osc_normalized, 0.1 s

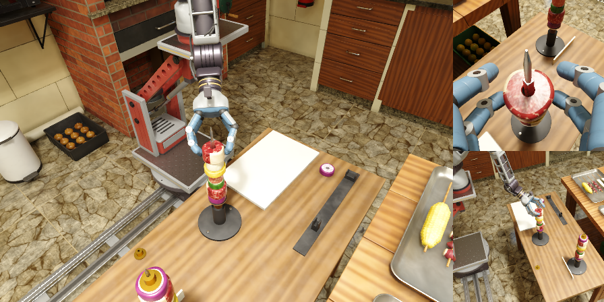R 666 -455 313, 54 -61 -59, -75 -66 -1, 62, tips 19 -40 147, 18 39 146, -18 33 146, -18 -33 146. Base. Camera 1068 -861 826, -49 55 -68, 77 63 -4

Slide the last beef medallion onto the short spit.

[-0.055, 0.085, -0.004, 0.000, 0.000, 0.000, -0.18, 0.000, 0.000, 0.000, 0.000, 0.000, 0.000, 0.000, 0.012, -0.001, 0.000, -0.017, 0.005, 0.000, 0.000, 0.000]
